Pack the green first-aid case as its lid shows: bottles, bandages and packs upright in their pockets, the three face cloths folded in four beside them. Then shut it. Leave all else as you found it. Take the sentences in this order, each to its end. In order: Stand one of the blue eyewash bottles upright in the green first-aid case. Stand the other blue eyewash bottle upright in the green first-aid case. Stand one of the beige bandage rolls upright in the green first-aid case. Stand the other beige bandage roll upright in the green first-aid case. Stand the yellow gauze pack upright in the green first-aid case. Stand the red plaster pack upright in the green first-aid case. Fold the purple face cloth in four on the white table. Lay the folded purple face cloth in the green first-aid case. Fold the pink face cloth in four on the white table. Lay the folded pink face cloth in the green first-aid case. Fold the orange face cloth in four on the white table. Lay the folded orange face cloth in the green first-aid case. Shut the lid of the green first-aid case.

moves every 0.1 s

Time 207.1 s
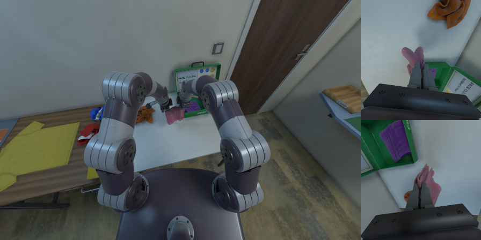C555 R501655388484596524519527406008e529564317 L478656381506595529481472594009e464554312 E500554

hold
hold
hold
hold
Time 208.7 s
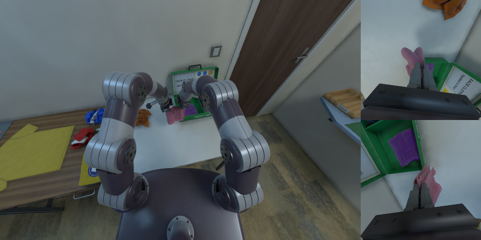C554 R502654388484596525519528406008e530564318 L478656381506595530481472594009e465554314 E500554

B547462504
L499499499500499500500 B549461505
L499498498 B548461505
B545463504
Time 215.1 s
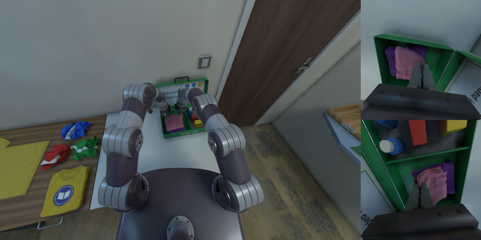C555 R498682392487599506521508403008e524591332 L474683386509599511479491597008e462576330 E500554

hold
hold
L500499499
hold
hold
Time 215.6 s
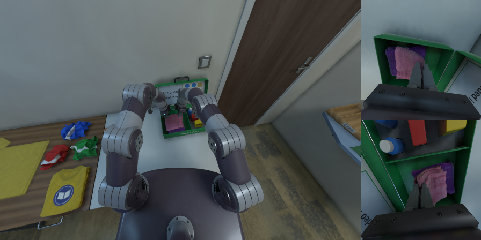C555 R498682393487599506521509403008e524590332 L474683386509599511479491597008e462576330 E500554

R499498505501500500500 L499498504
R498497510502500500500 L498497510502500501500
R498498512502500501500 L497498512
R498498512502500501500 L497498512502500500500
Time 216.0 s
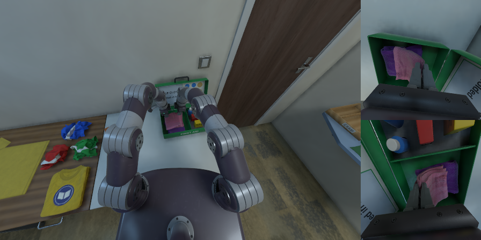C555 R497681396487599508521511403008e524593333 L473683389509599513479489597009e462578331 E500554

R498497512503500500500 L497497512503500500500
R498497510503500500500 L498497511
R499498506 L499497506
L499499501501500501500
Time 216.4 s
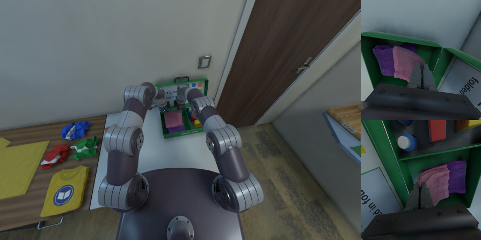C555 R496681401486598511521514403008e524596334 L472682394509598515479487597009e461580332 E500554

hold
hold
hold
R500504501 L500505501
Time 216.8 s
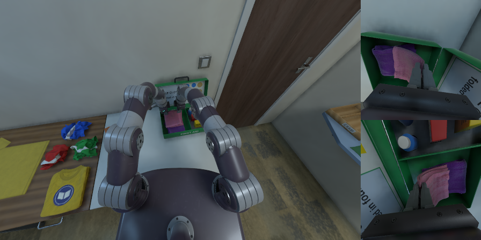C555 R496681401486598511521514403008e524596334 L472682394508598516480486597009e461579332 E500554

R500510503501500500500 L500511503501500500500
R500513503 L499513504
R500513503501500500500 L499512503
R500513502 L500512502502499500500
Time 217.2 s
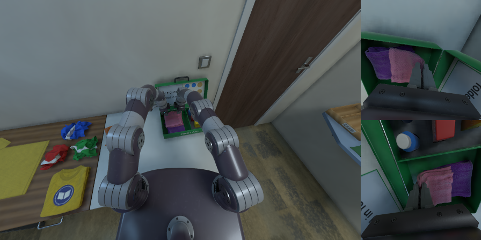C555 R496686403486598512521514403008e523602335 L472688396508598516480486597009e461584334 E500554

R500513502502500501500 L500513502
R500513502 L500512502501500501500
R500513501 L499512502501500501500
R500513501501500500500 L499513502
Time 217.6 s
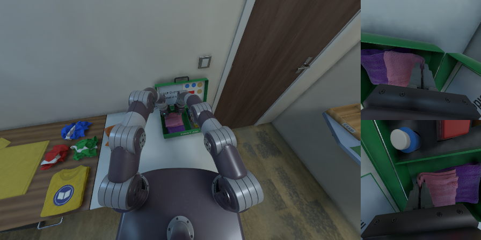C555 R495693404485598513521516403008e523610336 L472694397508598518479484597008e462591336 E500554

R500512501 L499512501502500500500
R500506501 L500507500
R500501499501500500500
hold
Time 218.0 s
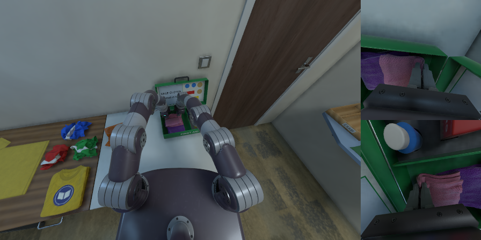C555 R495696405485598514521517404008e523611336 L472697398508598519479483596008e462592336 E500554

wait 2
R501499499
hold
R502499498
R502499498501500500500
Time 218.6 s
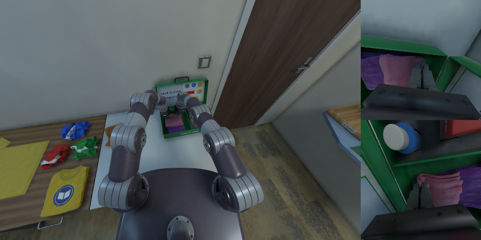C555 R495696405485598514521517404008e523611336 L472697398508598519479483596008e462592336 E500554

hold
hold
R500502502502500500500 L499502502502500501500
R499505505503500501500 L499506505503500501500
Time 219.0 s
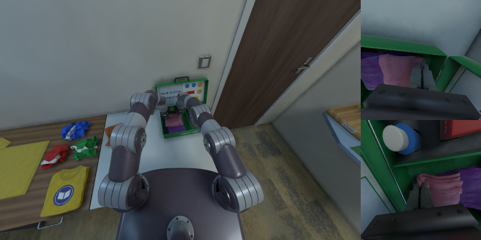C555 R495696405485598515520518404008e523611336 L472698398507598520479482596008e462593336 E500554

R499507506503500501500 L499507507503500501500
R500506506504500501500 L499506506504500501500
R500504503 L499503503
hold
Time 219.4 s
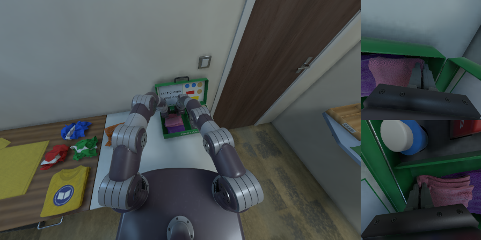C555 R495699408484597519520522405008e523615336 L471701401507597524480478595008e462596337 E500554

hold
hold
hold
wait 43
R501499499500500500511 L500499499500500500511
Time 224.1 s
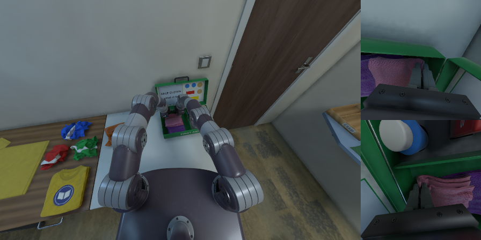C555 R495699408484597519520522405008e523615336 L471701401507597524480478595008e462596337 E500554

hold
hold
hold
R500498498
hold
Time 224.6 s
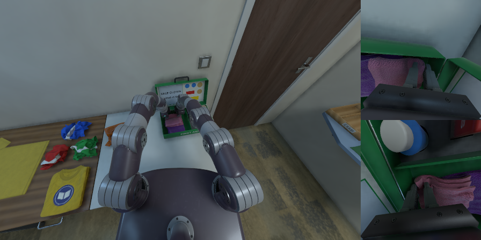C555 R495699408484597519520522405019e523615336 L471701401507597524480478595019e462596337 E500554

hold
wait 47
R501497499 L500497499
R501493499 L500493499
R500489498 L500489499
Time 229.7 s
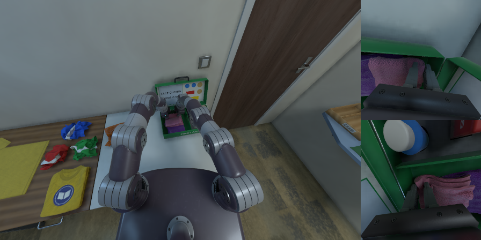C555 R495698408484597519520522405019e524614336 L471700401507597524480478595019e462595337 E500554

R500487498 L501487498
R501486498 L501486498
R501486497 L500486498
R501485496500500499500 L499486497
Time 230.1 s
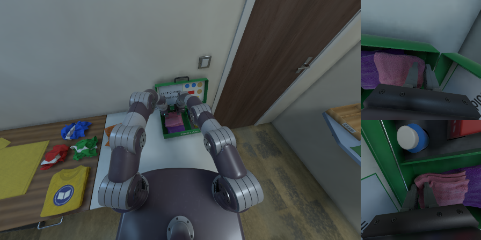C555 R495693408484597520520523405019e524609336 L471694401507597524480478595019e462590336 E500554

R501484495 L498485495
R501483493499500499500 L497483493499500501500
R501482490 L496481490498499501500
R501480489499500499500 L494480486498499501500
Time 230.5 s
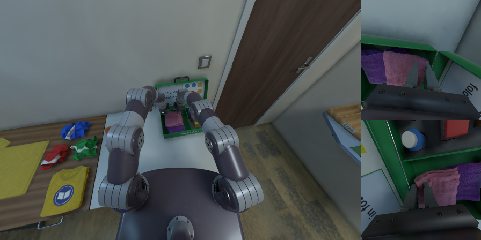C555 R495686405485597519520522405019e523600334 L470687398506597523479479595019e461583333 E500554

R501480486498499498500 L491480483498499501500
R500479484497498497500 L489480480497498501500
R500480483497498497500 L486481478496497501500
R500480483497498497500 L484481476496497502500
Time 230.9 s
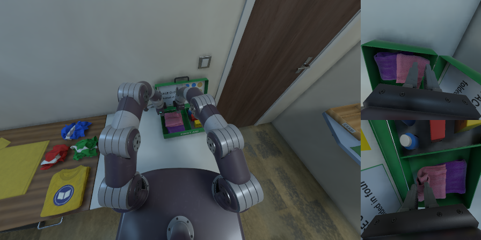C555 R495677399488598516523518404019e523590331 L465679390504598519477482596019e459573328 E500554

R499480482497498497500 L484481475496497502500
R499482484498498498500 L485483477496497501500
R500490490499499499500 L491490487
L498496496
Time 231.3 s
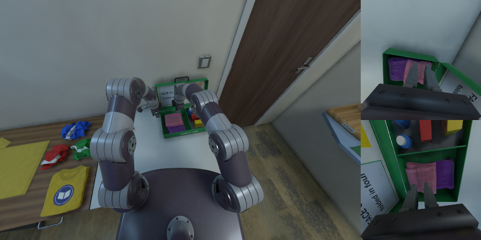C554 R495671393491599513526515405019e522583329 L459672382502599515473486595019e456566324 E500554

R501500500
hold
hold
L500499498
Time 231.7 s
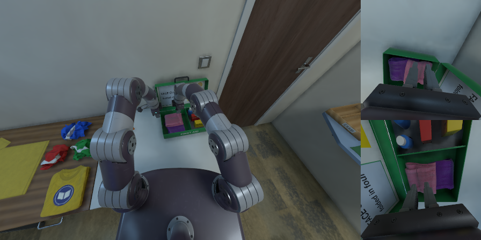C555 R495671393491599512526514404019e522583328 L459672382502599515474486595019e456565323 E500554

R500498498 L501499498
R499499498
L501498499
hold
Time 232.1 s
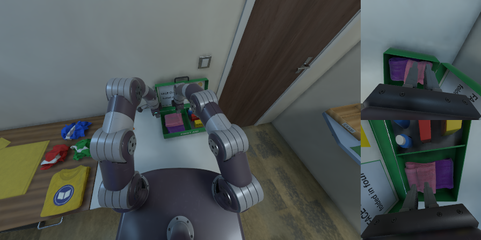C555 R495671393491599512526514404019e522583328 L459672381502599515474486595019e456565323 E500554

hold
hold
B499505503
R501499499 B495516509
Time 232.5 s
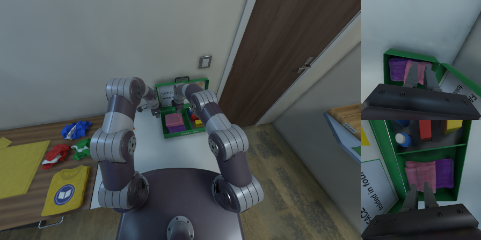C555 R494671393491599512526514404019e521583328 L459672381501599515474486595019e456565323 E500554

B491530517
R495498497500500499500 B488543525
B485551530
B483555532
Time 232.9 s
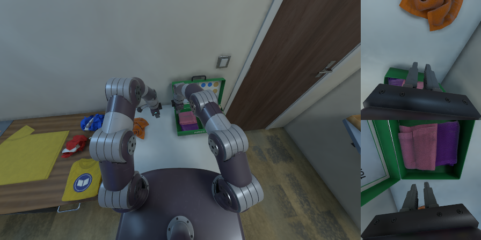C555 R494671393491599512526514404019e526583328 L459672381502599515473486595019e460565324 E500554

B483554532
B485550529
B488541524
B492529518
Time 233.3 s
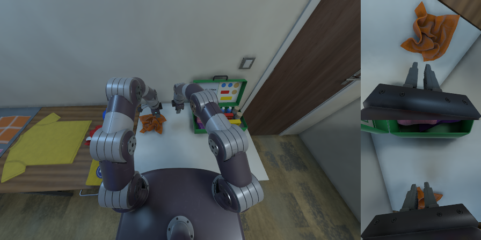C554 R496671393492599512526514404019e526583329 L460672382502599515473486595019e460565324 E500554

B496515510
hold
hold
hold
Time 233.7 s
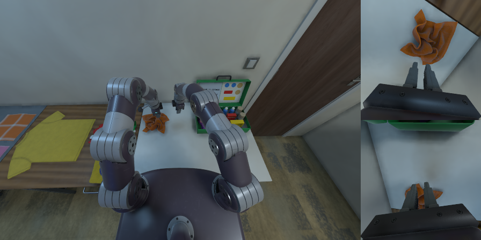C555 R494671393491599512526514404019e521583328 L459672381501599515474486595019e455565323 E500554

hold
hold
hold
hold
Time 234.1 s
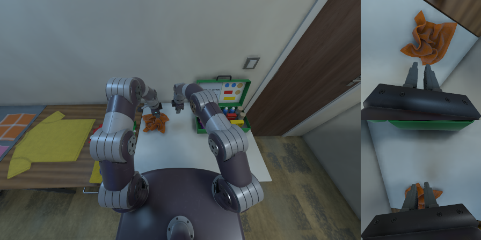C555 R495671393491599512526514404019e522583328 L459672382502599515474486595019e457565323 E500554

hold
R492503491498504500511 L491502495499501500511
R482507484496508499500 L480505492498503500500
R478509481496510498500 L475506490498503500500
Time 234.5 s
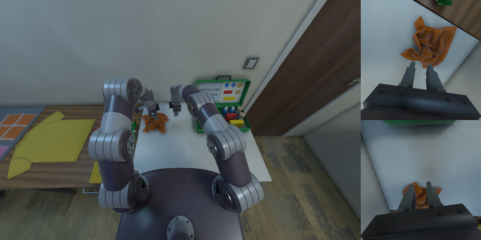C555 R490673389493599509518510402030e519584328 L454674380502599513476488596030e453566323 E500554

R479509481496510499500 L476506490497503500500
R480509481496509499500 L477505491497504500500
R480509482496509499500 L478505491498504500500
R480510483496510500500 L477506490498503500500
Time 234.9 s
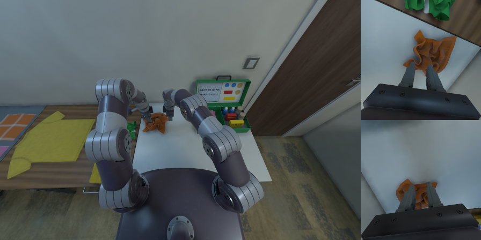C555 R480678381496600504504504400030e513587326 L444676376504600509481492598030e447567324 E500554

R480513483496510500500 L477506490497503500500
R480517485497510500500 L477506491497503500500
R481520488499509500500 L477505491498503500500
R483521490500509500500 L477505491498503500500
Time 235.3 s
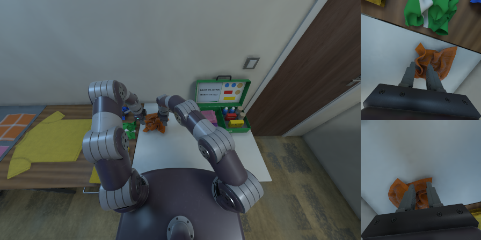C555 R472686376497600501489500401030e507593325 L433679372505600505486496599030e441569324 E500554

R483522492500509500500 L478505491497503500500
R483523492500509501500 L478505491497504501500
R485522493500508501500 L479505492498504501500
R492513495500505500500 L487503494
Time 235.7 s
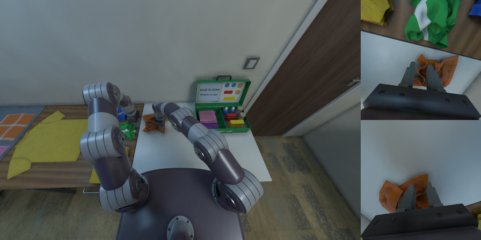C555 R465696373497600500476500403030e502604324 L424682368505600501491500600030e435571324 E500554

L496500497499500500500
R501498499
hold
R501499499
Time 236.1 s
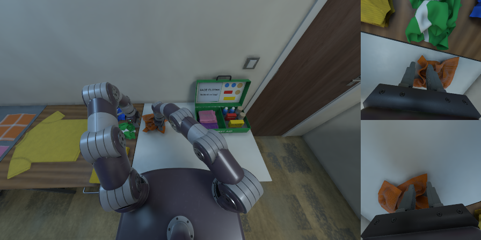C555 R464696373497600500476500403030e502604324 L424682368505600500491500600030e434572324 E500554

L501499499
hold
hold
R501499500
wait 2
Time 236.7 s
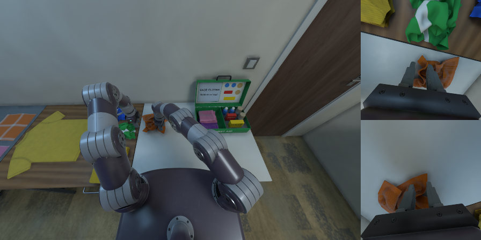C555 R464696373497600500476500403030e502604324 L424682368505600500491500600030e434572324 E500554

hold
R501510498500502500500
R501521498500504500500
R501523499500503500500
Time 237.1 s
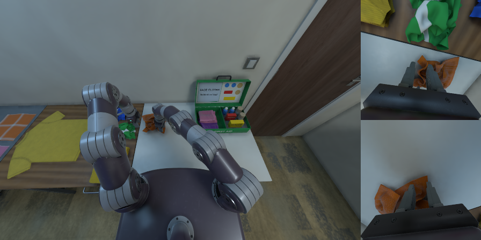C555 R464703373497600500473499404030e501611324 L424682368505600500491500600030e434572324 E500554

R501518500501502500500
R501514499e498510502
R501509499e499508502 Le500502501
R501505499e501507500
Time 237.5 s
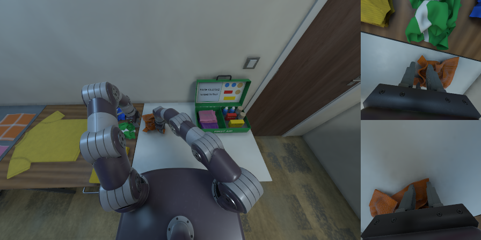C554 R464707373497600501472500404030e501614325 L423682369505600500491500600030e434571324 E500554

Re501505499
hold
hold
R502502498499501500497
hold
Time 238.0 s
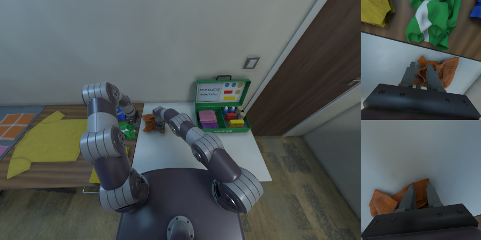C554 R464707373497600501471500404027e501614325 L423682369505600500491500600030e434571324 E500554

R501502498500500500497
hold
R502502498500500500497
hold
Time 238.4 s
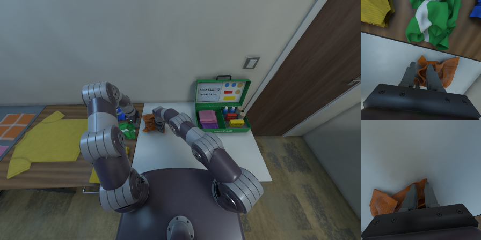C554 R464707373497600501471501404022e501614325 L423682369505600500491500600030e434571324 E500554

R502502498499500500497
hold
R502502498500500500497
hold
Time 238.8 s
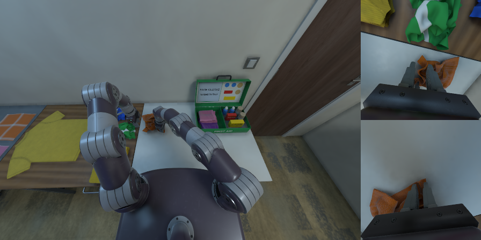C554 R464707373497600501471500404016e501614325 L424682369505600500491500600030e434571324 E500554

R502502498500500500497
hold
R502502498499500500497
hold
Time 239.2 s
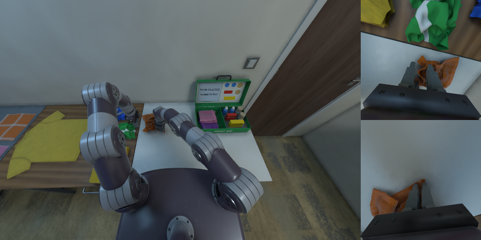C554 R464707373497600501471500404011e501614325 L424682369505600500491500600030e434571324 E500554

R502502498500500500497
hold
R501502497500500500497
hold
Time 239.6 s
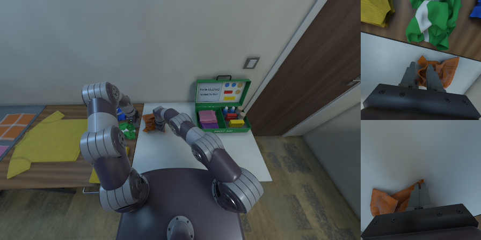C554 R464707373497600501471501404004e501614325 L424682369505600500491500600030e434571324 E500554

R502502498
hold
hold
R502502498499500500506
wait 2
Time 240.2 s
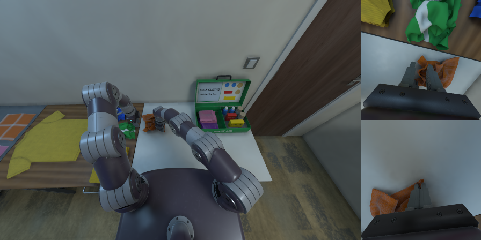C554 R464707373497600501471500404004e501614325 L424682369505600500491500600030e434571324 E500554

hold
hold
R506496493500496500500
R510490487500493500500
R513487483500493500500
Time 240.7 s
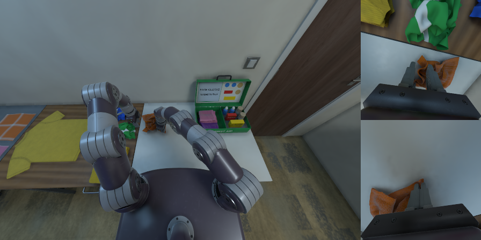C555 R467704369497600501478500402004e502604323 L424682368505600500491500600030e434571324 E500554

R515488480500494500500
R517492478500495500500
R518496477499496500500
R518497477499497500500
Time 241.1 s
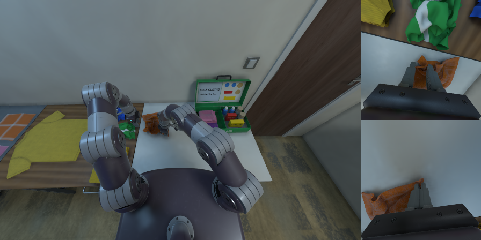C554 R474702361496600501484500401004e504596322 L424682368505600500491500600030e434571324 E500554

R518497478500496500500
R518497478500496500500
R518498477499497499500
R518498477499496499500
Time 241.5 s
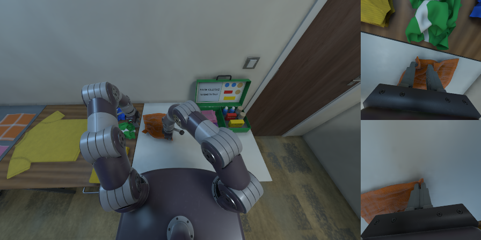C554 R482701350497600501490500401004e507587318 L423682368505600500491500600030e434571324 E500554

R518498477500496500500
R518498478500496500500
R518498478500496500500
R518497477499497500500
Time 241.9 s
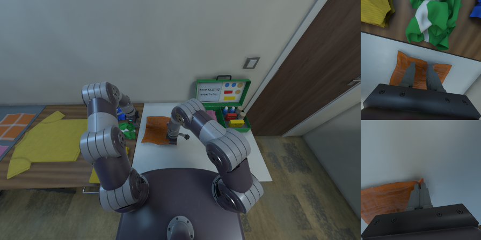C554 R489701342496600501494501400004e509583316 L423682368505600500491500600030e434571324 E500554

R517498479499497500500
R511499487
hold
R501499499
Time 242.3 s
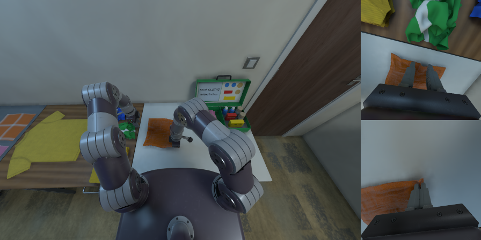C554 R492700338496600500496500400004e511580314 L423682369505600500491500600030e434571324 E500554

hold
R501499499
hold
L505504491500501501500
L512514478500503501500
